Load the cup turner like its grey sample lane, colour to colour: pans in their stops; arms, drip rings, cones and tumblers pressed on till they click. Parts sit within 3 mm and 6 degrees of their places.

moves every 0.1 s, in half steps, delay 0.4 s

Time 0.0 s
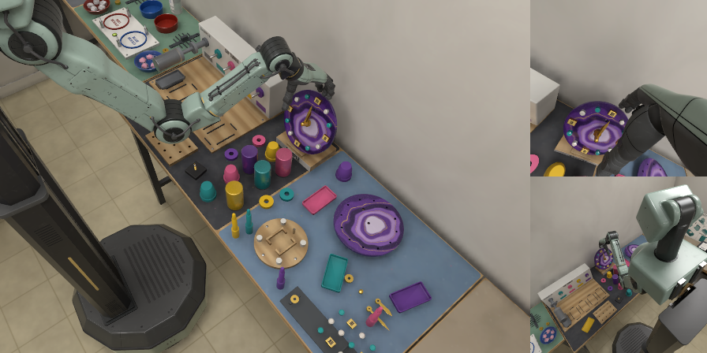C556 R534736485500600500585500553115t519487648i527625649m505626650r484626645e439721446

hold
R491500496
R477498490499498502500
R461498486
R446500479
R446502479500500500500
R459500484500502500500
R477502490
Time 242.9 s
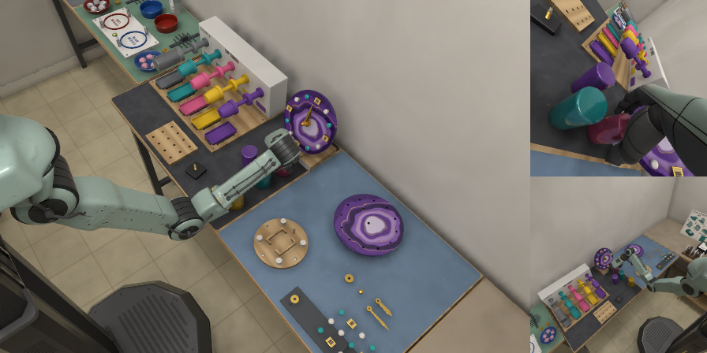C556 R520786464532594512463501593069t519512649i531600650m508601650r487548579e447758391

Rt500510500i500490500m500490500
Rt500510500i500489500m500489500
Rt500510500i500499500m500489500
Rt501507499i499495499m500497499
Rt502528493i498486497m500489496r500501497
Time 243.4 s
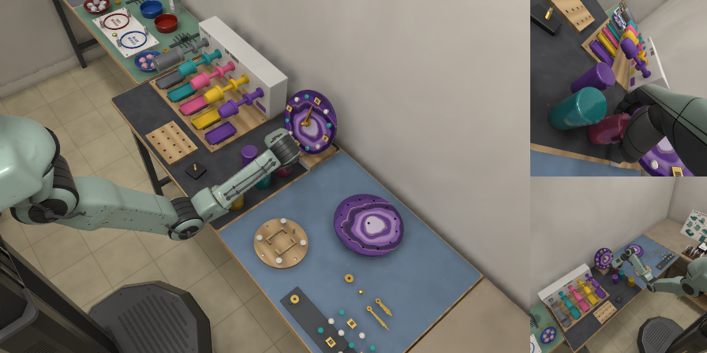C556 R520786464532594512463501593054t519519649i531593650m508593650r487548579e447758391

Rt504545484i497476494m500479491r500500496
Rt505550481i497473493m499476491
R500496500t505551480i497470492m499473490r500500497
R500482500r500500497
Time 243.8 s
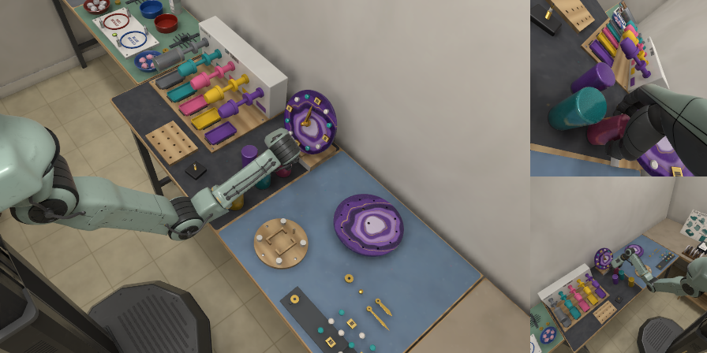C556 R520786464532594512463501593048t520522649i531590650m508589650r487548579e447758391

R498464503r500500497
R487444510499496494500r500501497
R473430522497488488500r500501497
R450424540493480480500
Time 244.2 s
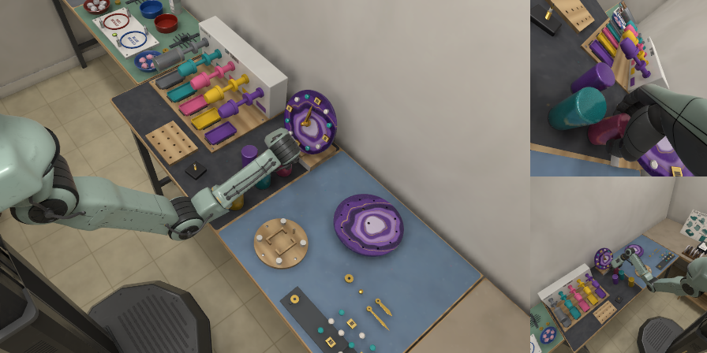C556 R520784464532594512463501593046t520524649i531589650m507589650r487548574e447758391

R431426556492474471500r500501497
R419434562492470467500
R413442563493470462500
R411450563494470461500r500502499
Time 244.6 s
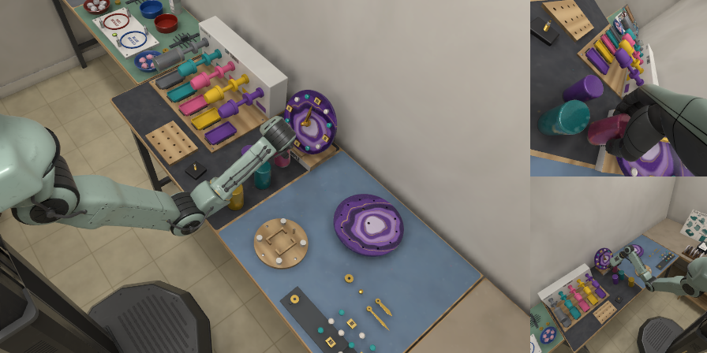C556 R515770469540591513455507589046t519524649i532589650m507589650r487549570e447756396

R408454563496470459500
R405458561497470458500
R401466559500472457500
R398474556501474456500
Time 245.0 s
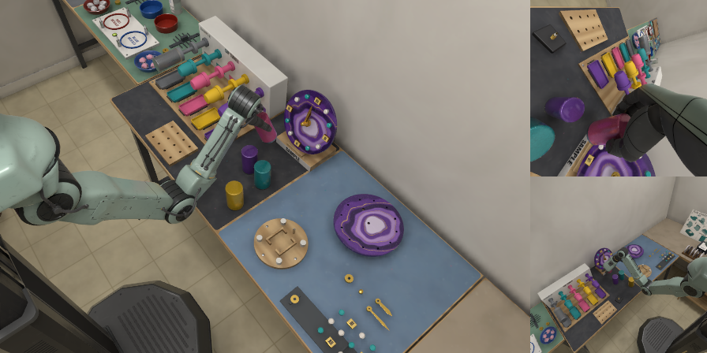C556 R497756483560577520441526576046t519524649i532589650m507589650r487551568e438757405

R396480555501474456500
R393492553502474454500
R393504550503474452500
R392518544503474452500
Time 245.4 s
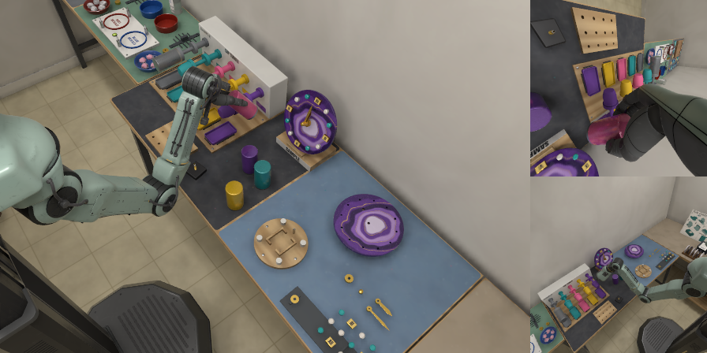C556 R476747497577554534439548563046t519524649i532589650m507589650r487552568e422761411

R393530540503474452500
R396546535505474454500
R400558530507472458500
R405570524505470464500
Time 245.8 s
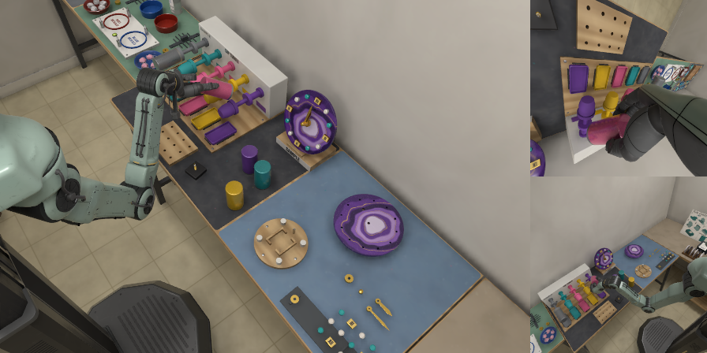C556 R452747509583524550449568552046t519524649i532589650m507589650r487552568e405767407

R414578521504470468500
R430582517503470472500
R446582515503472480500
R474566518501478488500
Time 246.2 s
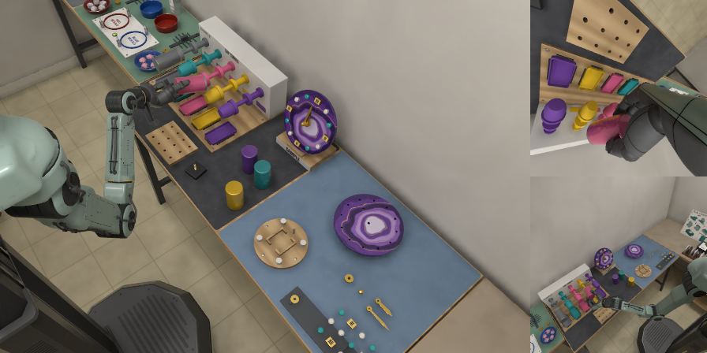C556 R429757517575496566464581546046t519524649i532589650m507589650r487552568e395773392

R500548520500486493500
R520526523
R526510522
R518502513
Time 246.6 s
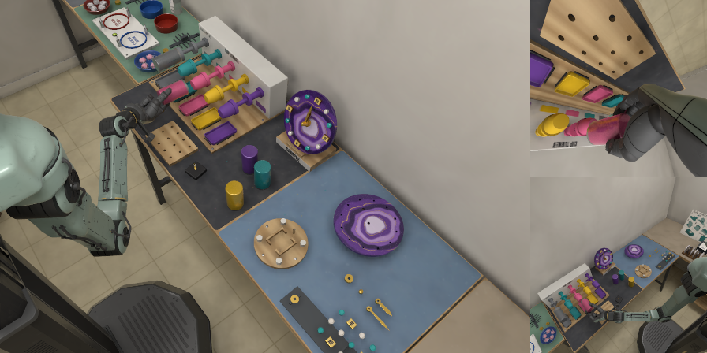C556 R416773522558482579470586541046t519524649i532589650m507589650r487552568e394775383

hold
hold
hold
R502498501
